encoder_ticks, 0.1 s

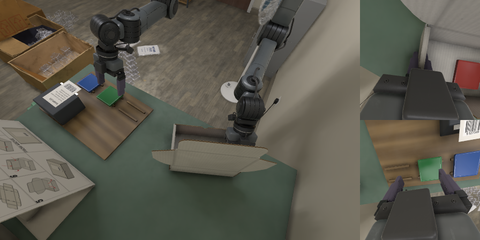R joints -17 -4 17 121 26 -88 -18, 341 -393 944, 24 -11 -97, -44 -90 -1, 94. L joints 5 -3 -22 81 23 -55 1, 548 110 864, 53 1 -85, 2 -100 0, 13. Torso joints 581. Base. Camera 770 -116 1457, -52 2 -85, -10 99 8
1851,1999,2246,3428,2346,1042,1849,94,2109,2014,1792,2969,2307,1420,2060,13,581,0,0,2048

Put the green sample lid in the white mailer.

1868,1953,2324,3409,2331,1065,1791,94,2099,2018,1791,2969,2303,1444,2061,4,581,0,0,2048
